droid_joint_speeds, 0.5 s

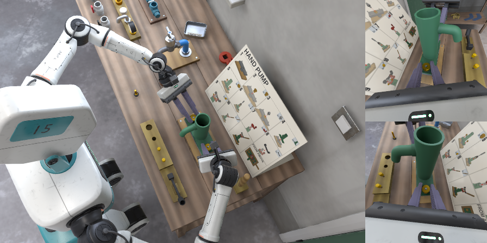R joints 53 46 -48 99 -94 71 -31, 522 -119 83, 20 61 -77, 95 -32 0, 27. L joints 92 38 -108 89 -47 34 -55, 539 14 82, 14 -75 -64, -98 -19 1, 27. Torso joints 290. Base. Camera 212 -410 1375, 20 31 -93, 85 -53 1

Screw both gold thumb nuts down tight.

[-0.10, 0.09, -0.05, 0.44, -0.64, -0.15, 1.09, 0.87, -0.23, -0.32, 0.35, -0.79, 0.25, 0.95, -0.85, 0.86, 0.000, 0.000, 0.000, 0.000]
